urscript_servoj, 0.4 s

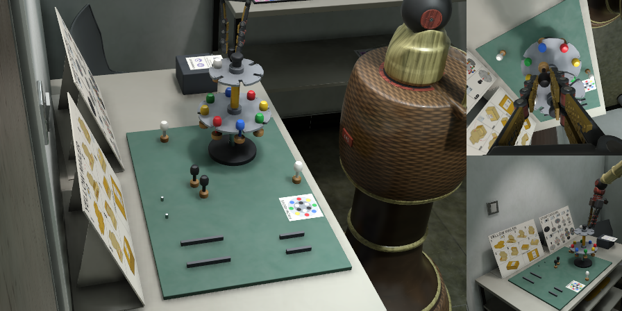R joints 19 -7 40 93 19 54 -94, 526 -95 296, 11 23 -97, -90 44 1, 22. Torso joints 259. Base. Camera 1055 1434 1146, -27 -76 -60, -95 31 4
servoj([0.3337, -0.1232, 0.7047, 1.6212, 0.3256, 0.9350, -1.6452])
rq_move(213)
set_torso([0.259])
set_base([0.000, 0.000, 0.0000])

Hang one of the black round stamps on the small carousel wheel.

servoj([0.3036, -0.1262, 0.7101, 1.6294, 0.3282, 0.9181, -1.6202])
rq_move(190)
set_base([0.000, 0.000, -0.0001])
